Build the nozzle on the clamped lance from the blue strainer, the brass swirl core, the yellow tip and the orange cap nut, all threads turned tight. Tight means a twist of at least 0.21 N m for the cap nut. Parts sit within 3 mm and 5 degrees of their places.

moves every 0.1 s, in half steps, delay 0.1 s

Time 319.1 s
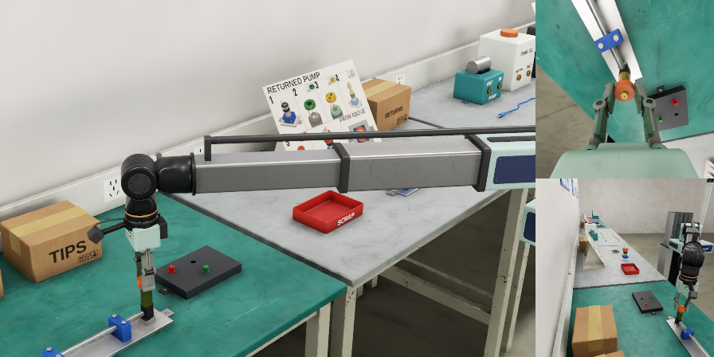C525 R437711578500600500458500591031e462654582

hold
R500500500500500500510
R500500500500500500509
hold
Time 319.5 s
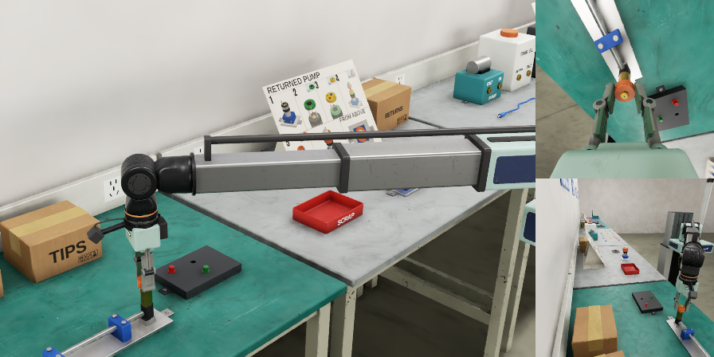C525 R437711578500600500459500591031e462654582

hold
R500500500500492500500
R500500500500454500500
R500500500500410500500
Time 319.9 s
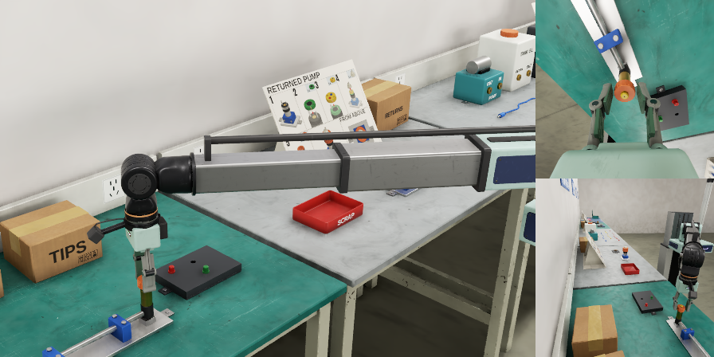C525 R437711578500600500458500591040e462654582

R500500500500378500500
R500500500500364500500
R500500500500360500500
R500500500500358500500
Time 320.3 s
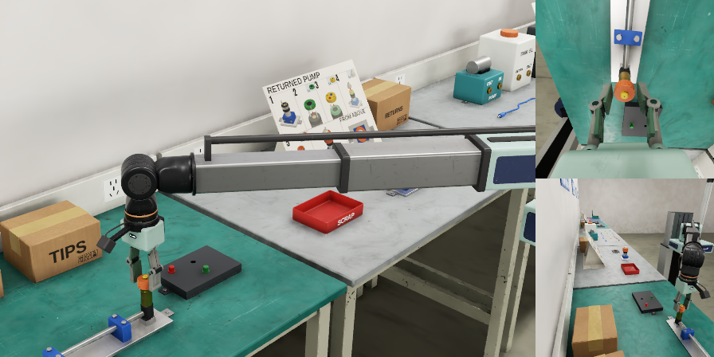C525 R437711578500600500414500552040e462654582

R500500500500358500500
R500500500500358500500
R500500500500358500500
R500500500500358500500
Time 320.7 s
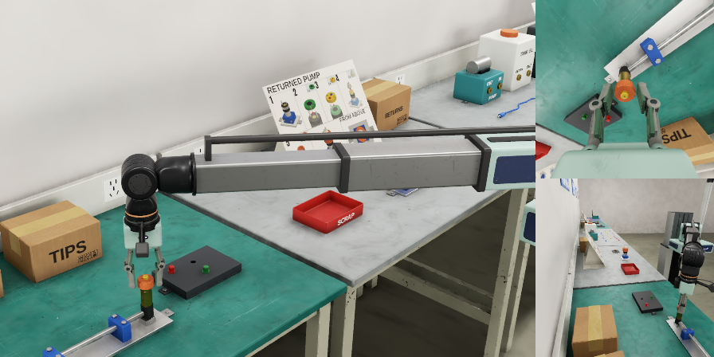C525 R437711578500600500404500472040e462654582

R500500500500358500500
R500500500500360500500
R500500500500360500500
R500500500500358500500
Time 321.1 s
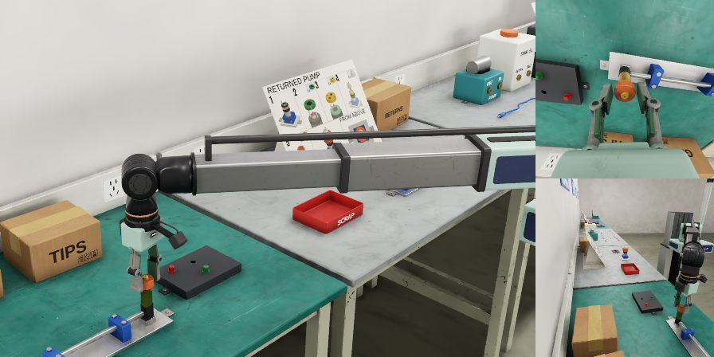C525 R437711578500600500464500407040e462654582

R500500500500358500500
R500500500500358500500
R500500500500358500500
R500500500500358500500
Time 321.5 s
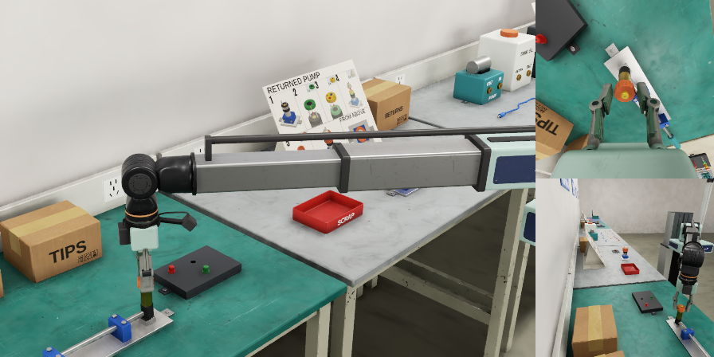C525 R437711578500600500544500410040e462654583

R500500500500358500500
R500500500502360501500
R500500500502360501500
R500500500500358500500
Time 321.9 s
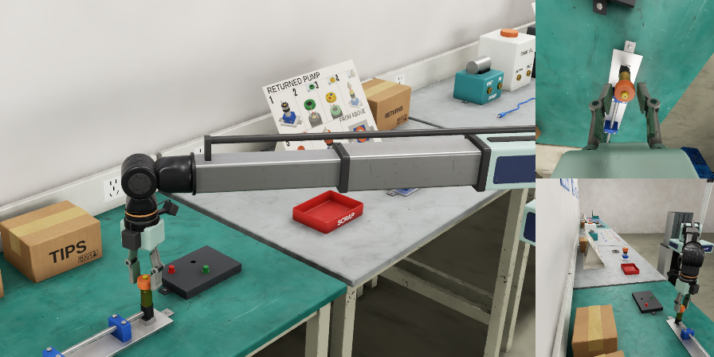C525 R437711578500600500592500462040e462654583

R500500500500358500500
R500500500500358500500
R500500500500358500500
R500500500500358500500
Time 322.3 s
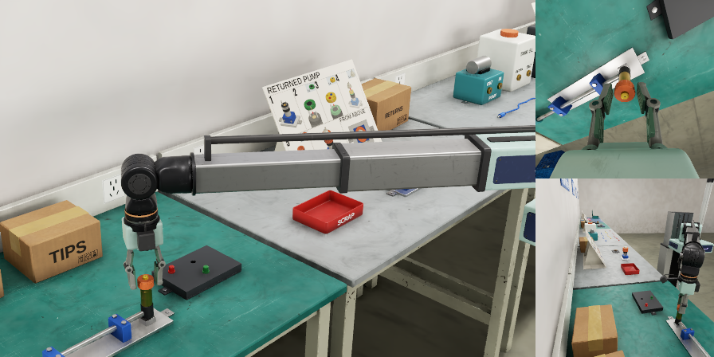C525 R437711578500600500591500542040e462654582

R500500500500358500500
R500500500500366500500
R500500500500404500500
R500500500500448500500
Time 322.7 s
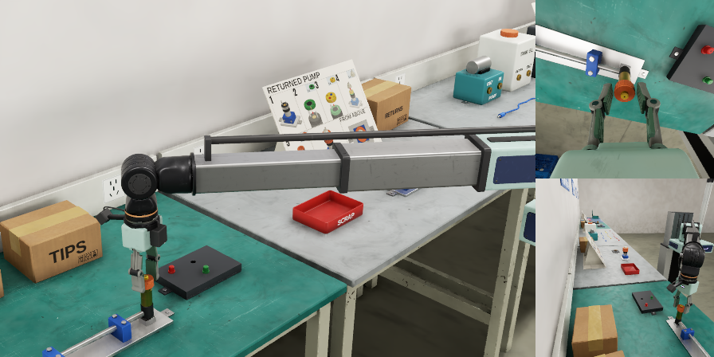C525 R437711578500600500524500597040e462654582

hold
R500500500500496500460
hold
hold
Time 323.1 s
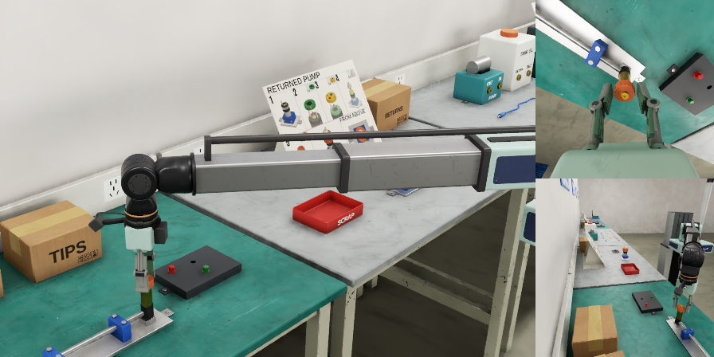C525 R437711578500600500509500600040e462654582

hold
R500500500500508500500
R500500500500546500500
R500500500500590500500
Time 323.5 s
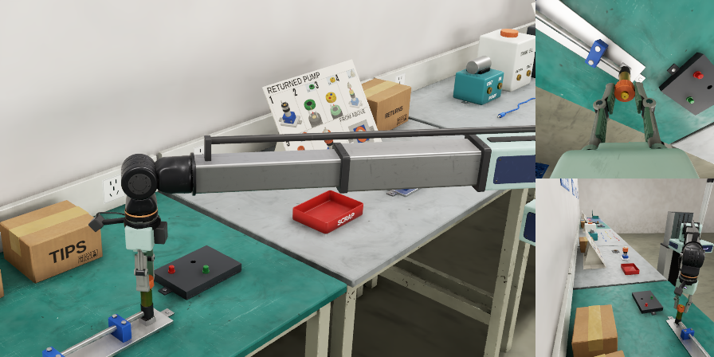C525 R437711578500600500512500599031e462654582

R500500500500622500500
R500500500500636500500
R500500500500640500500
R500500500500640500500
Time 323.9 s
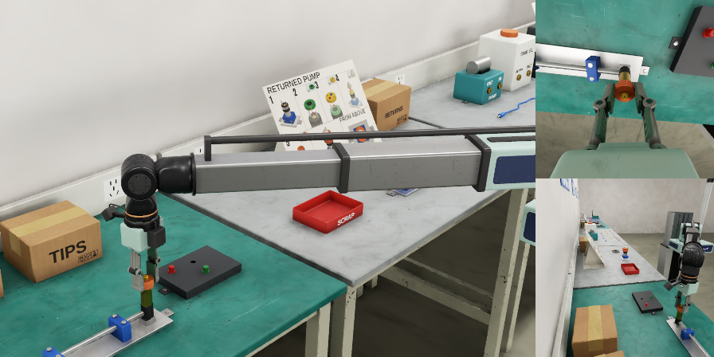C525 R437711578500600500565500576031e462654582

R500500500500642500500
R500500500500642500500
R500500500500642500500
R500500500500642500500
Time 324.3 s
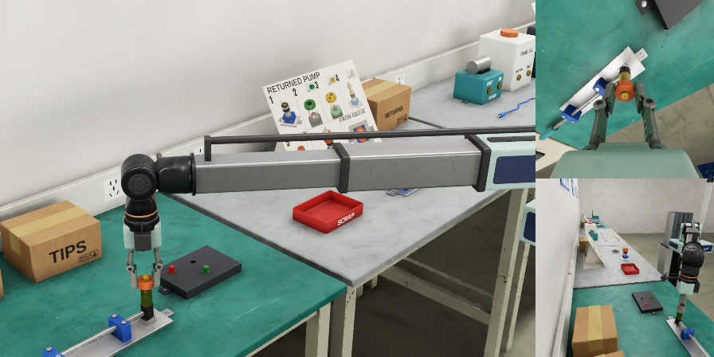C525 R437711578500600500600500505031e462654582

R500500500500642500500
R500500500500642500500
R500500500500642500500
R500500500500642500500
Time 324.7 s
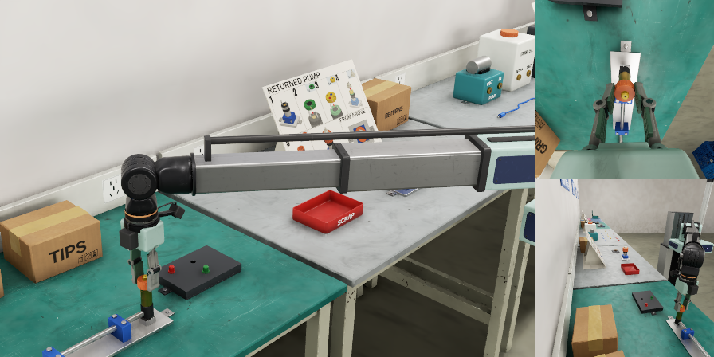C525 R437711578500600500564500423031e462654582

R500500500500642500500
R500500500500642500500
R500500500500642500500
R500500500500642500500
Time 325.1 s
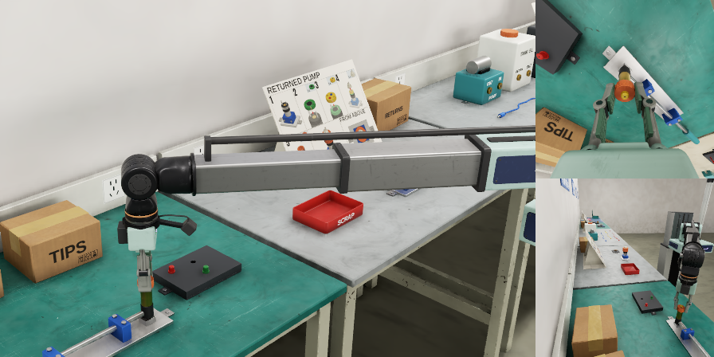C525 R437711578500600500487500401031e462654582

R500500500500640500500
R500500500500640500500
R500500500500642500500
R500500500500642500500
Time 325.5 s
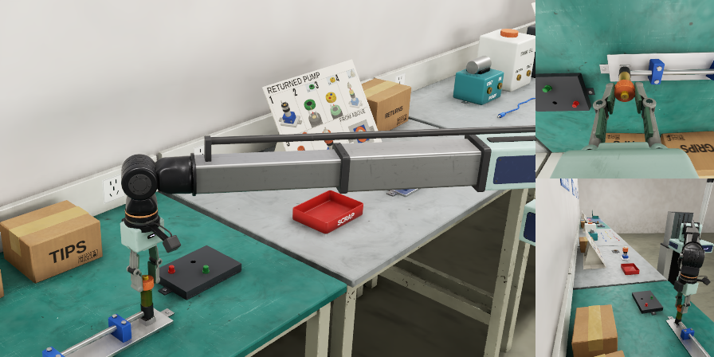C525 R437711578500600500425500434031e462654582

R500500500500642500500
R500500500500642500500
R500500500500642500500
R500500500500642500500
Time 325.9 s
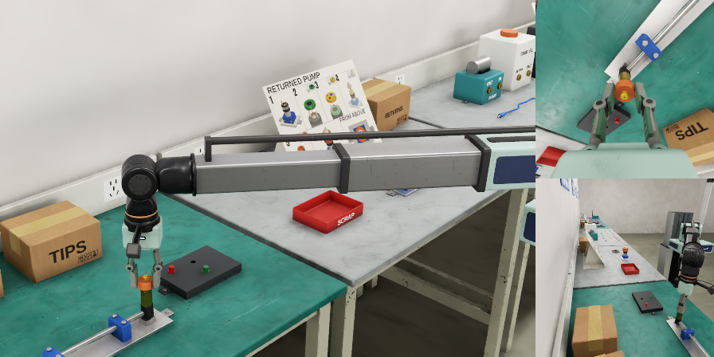C525 R437711578500600500400500510031e462654582

R500500500500642500500
R500500500500634500500
R500500500500596500500
R500500500500552500500
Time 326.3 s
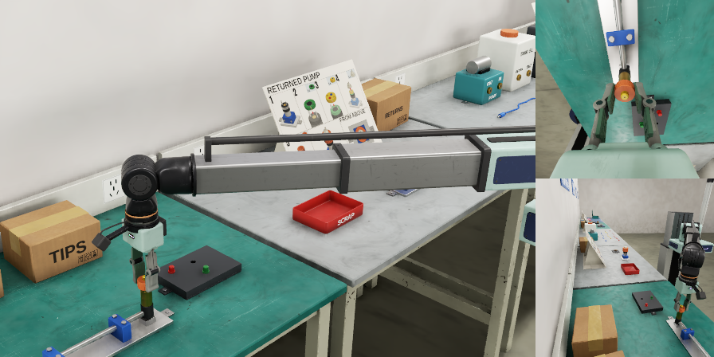C525 R437711578500600500439500579031e462654582

hold
hold
hold
hold
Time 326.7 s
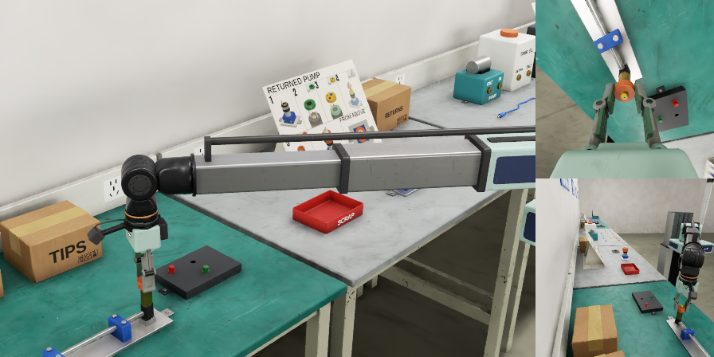C525 R437711578500600500458500591031e462654582

R500500500500500500510
R500500500500500500509
hold
hold
hold
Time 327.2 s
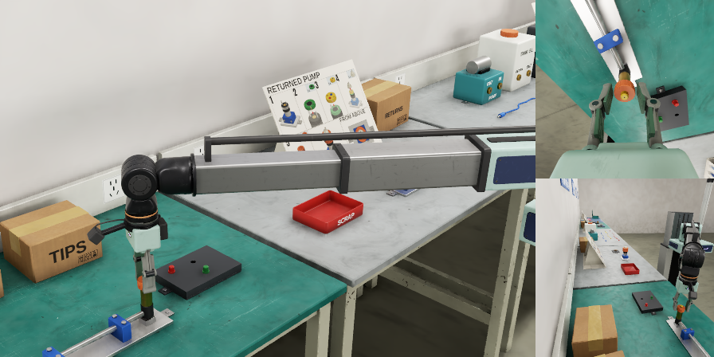C525 R437711578500600500458500591040e462654582

hold
R500500500500478500500
R500500500500440500500
R500500500500404500500
R500500500500382500500
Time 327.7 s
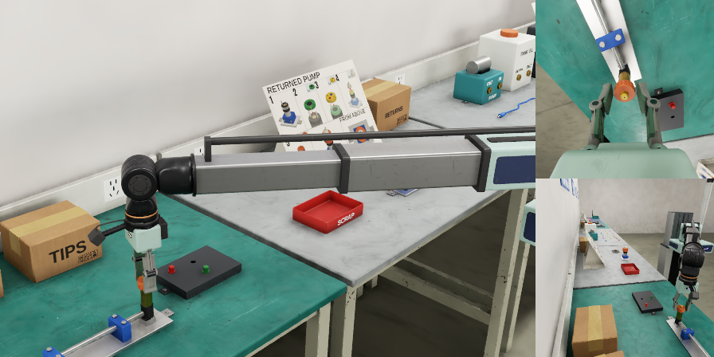C525 R437711578500600500448500585040e462654582

R500500500500376500500
R500500500500374500500
R500500500500374500500
R500500500500374500500
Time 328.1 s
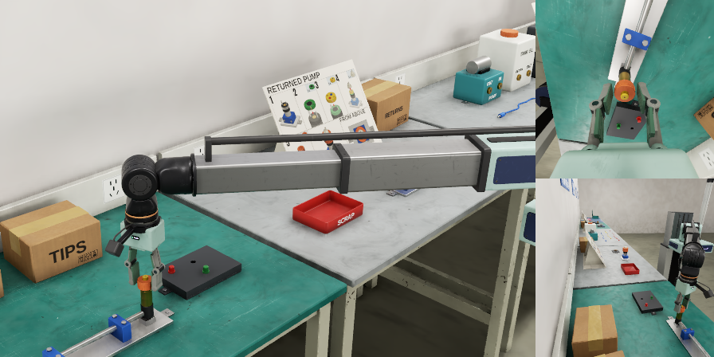C525 R437711578500600500405500532040e462654582

R500500500500372500500
R500500500500372500500
R500500500500372500500
R500500500500374500500
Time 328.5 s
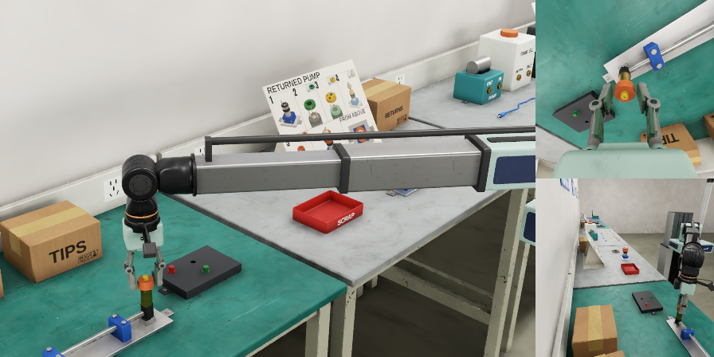C525 R437711578500600500408500460040e462654582

R500500500500374500500
R500500500500374500500
R500500500500374500500
R500500500500374500500
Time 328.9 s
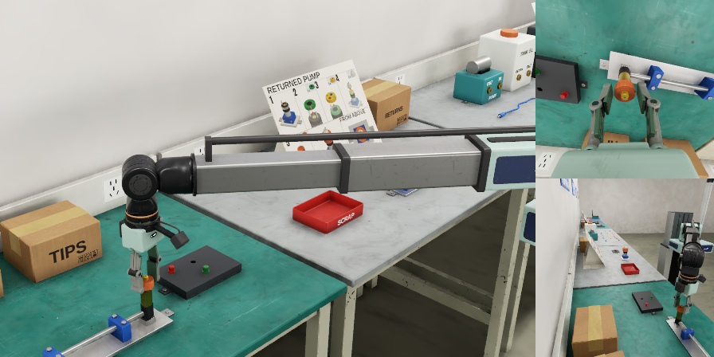C525 R437711578500600500468499405040e462654583

R500500500502396501500
R500500500502434501500
hold
hold
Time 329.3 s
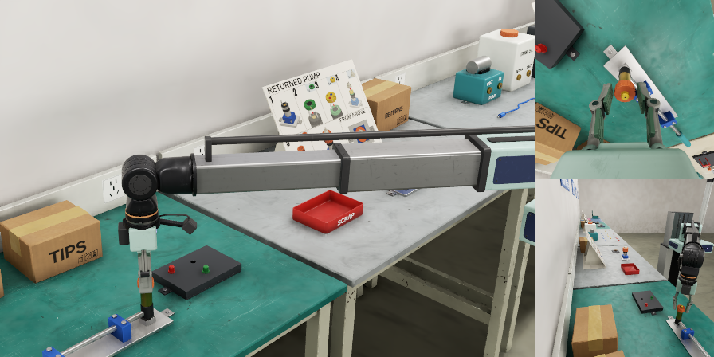C525 R437711578500600500519500402040e462654582

R500500500500498500460
hold
hold
hold
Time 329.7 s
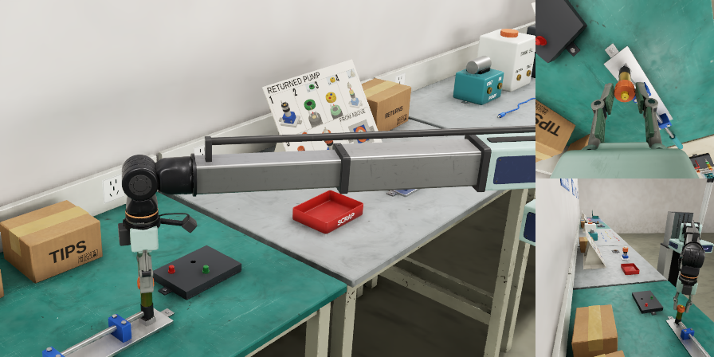C525 R437711578500600500523500403031e462654582

hold
hold
R500500500500520500500
R500500500500556500500
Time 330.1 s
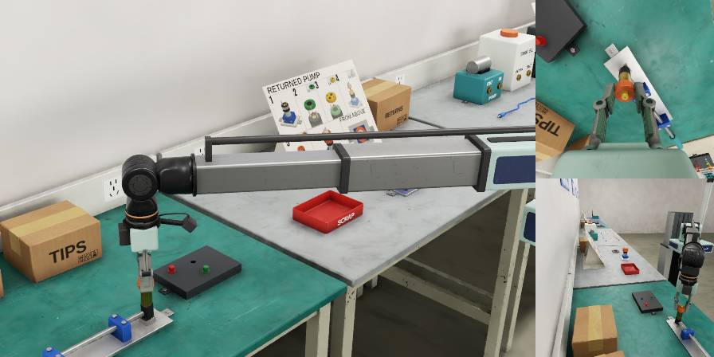C525 R437711578500600500521500402030e462654582

R500500500500590500500
R500502500500608500500
R500502500500614500500
R500502500500616500500
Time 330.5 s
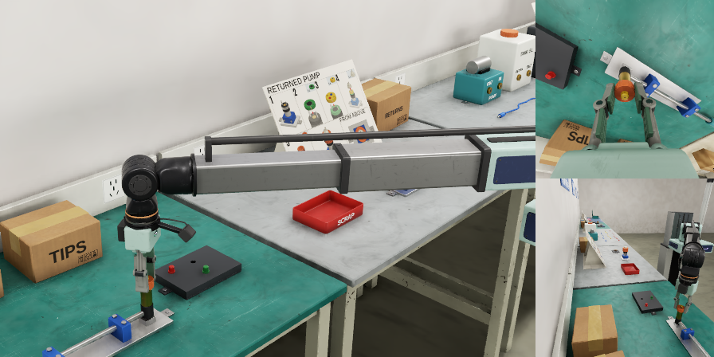C525 R437711578500600500466500406030e462654582

R500502500500618500500
R500502500498618499500
R500502500498616499500
R499502502500616500500
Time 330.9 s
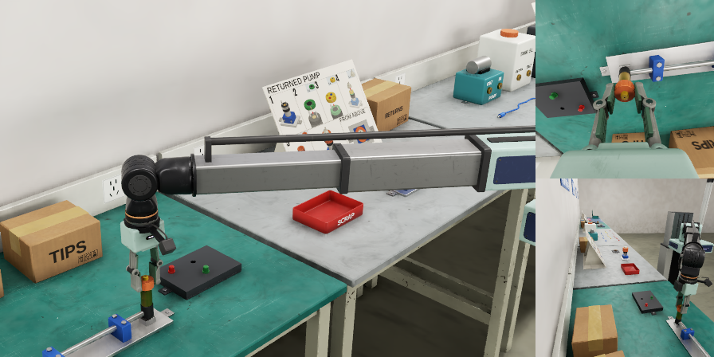C525 R437711578500600500419500442030e462654582

R499500502500608500500
R500500500500594500500
R500500500500580500500
R500500500500572500500
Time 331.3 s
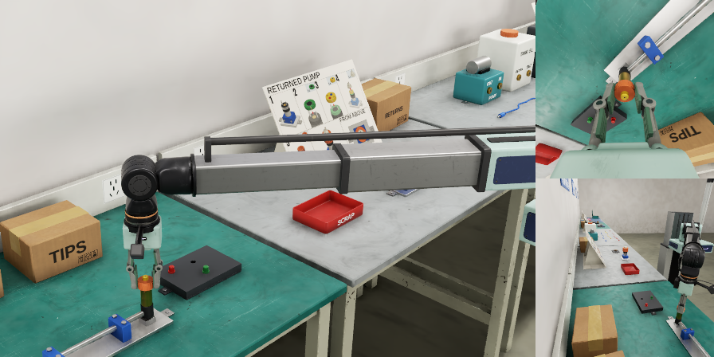C525 R437711578500600500400500503030e462654582

R500500500500570500500
R499500502500572500500
R499500502500572500500
R500500500500574500500
